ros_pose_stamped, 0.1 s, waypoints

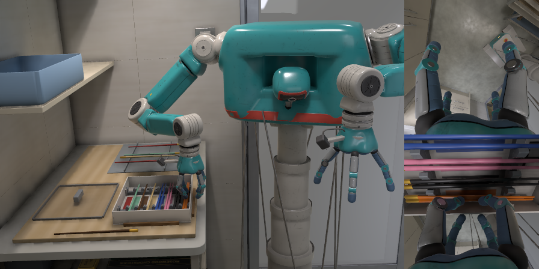R 278 -261 830, -2 0 -100, -90 44 2, 38, tips 0 -26 123, 26 0 123, 0 25 123, -25 0 123. L 503 204 1010, 0 0 -100, 0 -100 0, 126, tips 0 73 123, 73 0 123, 0 -73 123, -73 0 123. Base. Camera 1394 208 1387, -89 -34 -29, -35 94 -4
right_pose: {position: {x: 0.2783, y: -0.2607, z: 0.8297}, orientation: {x: 0.528, y: -0.849, z: -0.006, w: 0.005}}
right_gripper: {position: 0.0382}
right_thumb: {thumb_x: 0.0000, thumb_y: -0.0262, thumb_z: 0.1231}
right_index: {index_x: 0.0257, index_y: 0.0000, index_z: 0.1230}
right_middle: {middle_x: 0.0000, middle_y: 0.0255, middle_z: 0.1229}
right_ring: {ring_x: -0.0253, ring_y: 0.0000, ring_z: 0.1230}
left_pose: {position: {x: 0.5033, y: 0.2045, z: 1.0103}, orientation: {x: 1.000, y: 0.000, z: -0.001, w: 0.000}}
left_gripper: {position: 0.1261}
left_thumb: {thumb_x: 0.0000, thumb_y: 0.0727, thumb_z: 0.1231}
left_index: {index_x: 0.0728, index_y: 0.0000, index_z: 0.1231}
left_middle: {middle_x: 0.0000, middle_y: -0.0728, middle_z: 0.1231}
left_ring: {ring_x: -0.0728, ring_y: 0.0000, ring_z: 0.1231}
base: {forward: 0.0000, left: 0.0000, turn_left: 0.000}

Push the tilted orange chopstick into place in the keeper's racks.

right_pose: {position: {x: 0.2785, y: -0.2603, z: 0.8310}, orientation: {x: 0.530, y: -0.848, z: -0.004, w: 0.002}}
right_gripper: {position: 0.0385}
right_thumb: {thumb_x: 0.0000, thumb_y: -0.0262, thumb_z: 0.1232}
right_index: {index_x: 0.0255, index_y: 0.0000, index_z: 0.1230}
right_middle: {middle_x: 0.0000, middle_y: 0.0262, middle_z: 0.1230}
left_pose: {position: {x: 0.5035, y: 0.2046, z: 1.0112}, orientation: {x: 1.000, y: 0.000, z: 0.000, w: 0.000}}
base: {forward: 0.0002, left: -0.0001, turn_left: 0.001}
